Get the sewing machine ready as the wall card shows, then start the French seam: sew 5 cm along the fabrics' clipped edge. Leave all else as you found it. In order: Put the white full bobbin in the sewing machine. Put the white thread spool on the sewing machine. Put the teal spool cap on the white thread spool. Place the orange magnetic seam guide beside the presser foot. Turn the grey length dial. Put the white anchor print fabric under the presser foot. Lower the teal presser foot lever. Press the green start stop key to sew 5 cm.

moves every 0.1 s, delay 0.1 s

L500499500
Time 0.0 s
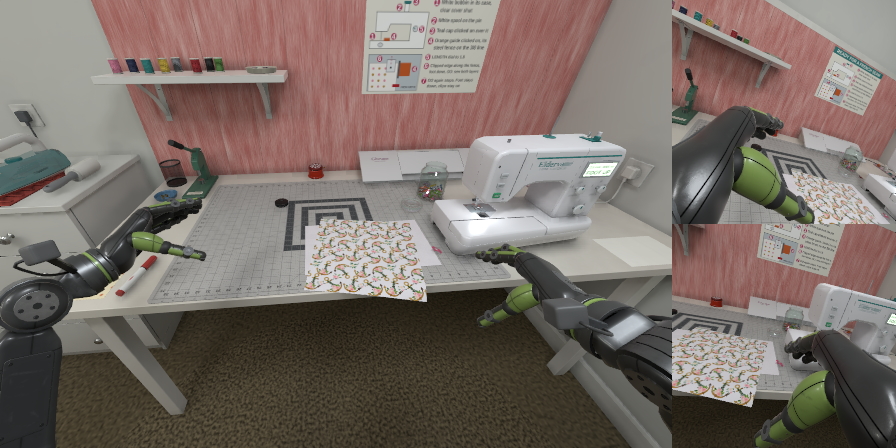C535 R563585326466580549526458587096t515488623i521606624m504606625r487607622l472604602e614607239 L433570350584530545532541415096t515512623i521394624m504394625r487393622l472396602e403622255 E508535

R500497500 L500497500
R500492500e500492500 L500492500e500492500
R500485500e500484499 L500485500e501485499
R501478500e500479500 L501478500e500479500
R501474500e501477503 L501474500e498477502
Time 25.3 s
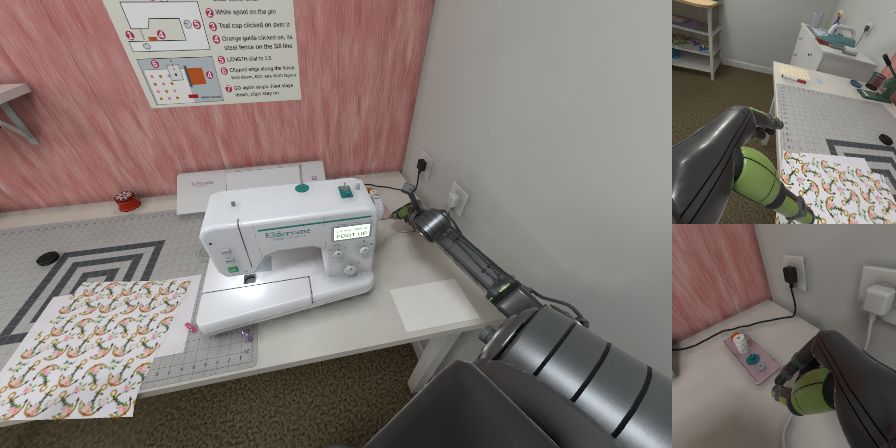C542 R546633410448569551568497574000t515539624i516555625m507543572r491540564l479539557e588607300 L356607273466562571590500543096t515512623i521394624m504394625r487393622l472396602e428630203 E465542

R493526535499515497500i499508500
R493523533499514497500l500500501
R495518526500511497500
R497512516501508498500
R498505507
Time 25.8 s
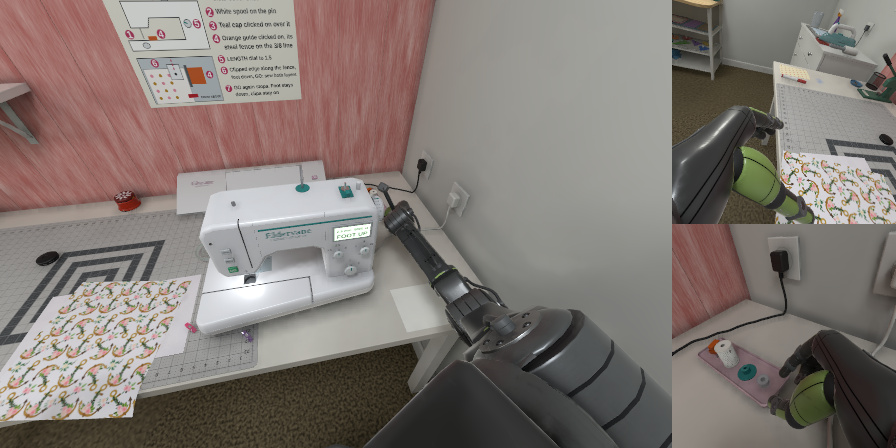C542 R544646428466572560583493555014t515527624i515567625m507544574r491540566l479539559e564613313 L356607273466562571590500543096t515512623i521394624m504394625r487393622l472396602e429630203 E465542

hold
hold
hold
hold
hold
R500499503
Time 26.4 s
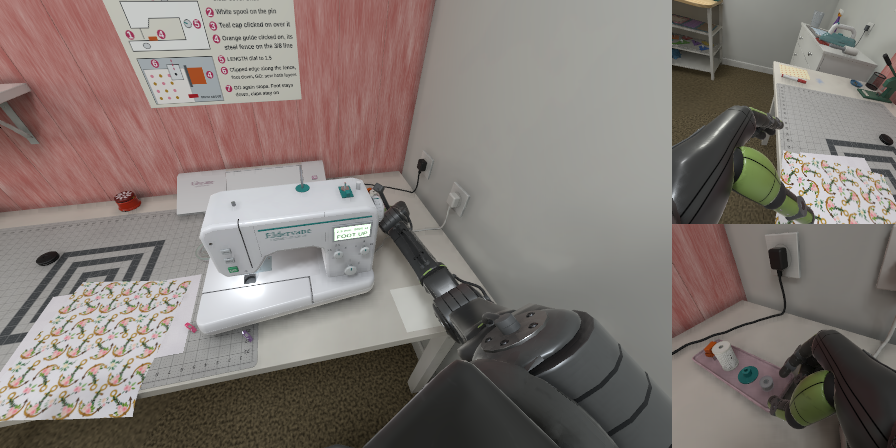C542 R543648430468572562585492552014t515526624i515567625m507544574r491540566l479539560e560613314 L356607273466562571590500543096t515512623i521394624m504394625r487393622l472396602e429630203 E465542

R500500509
R499503515
R499507516
R498509511
R498509504
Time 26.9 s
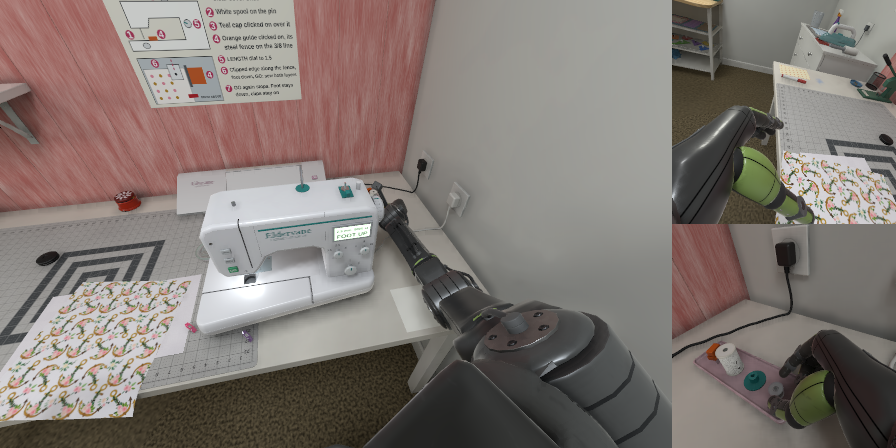C542 R543651437468572562585493552014t515526624i515567625m507544574r491540566l479539560e555610320 L356607273466562571590500543096t515512623i521394624m504394625r487393622l472396602e429630203 E465542

R499506500
R500505498
hold
Rt496499501
Rt496498501
Rt495498501
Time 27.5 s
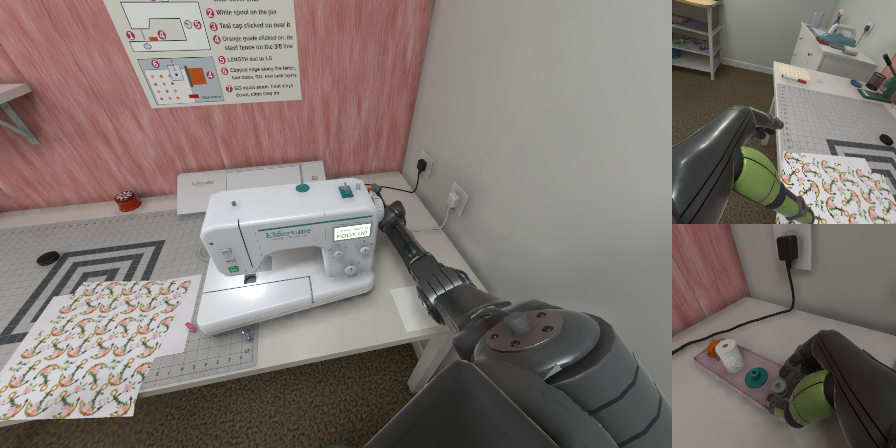C541 R543653438468571562585493552013t518528624i515567625m507544574r491540566l479539560e553609322 L356607273466562571590500543096t515512623i521394624m504394625r487393622l472396602e429630203 E465542

Rt496503500i500496500
R501502499t496504500
Rt497504500i500495500
Rt497504500i501495500
R501501499t497500500i500499500
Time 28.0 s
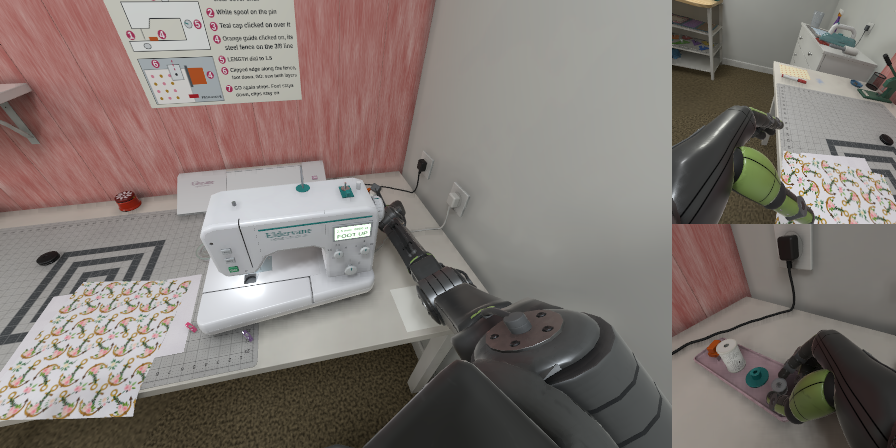C542 R543653438468571562585493553008t518531625i515564626m507544574r491540566l479539560e553609322 L356607273466562571590500543096t515512623i521394624m504394625r487393622l472396602e429630203 E465542

Rt497504499i501496499m500500499l500500499
Rt498509497i501492497m500500497r499500498l500500498
Rt498512496i502489496r500500497l501500497
Rm500500497
Rm500500497r500500497l501501497
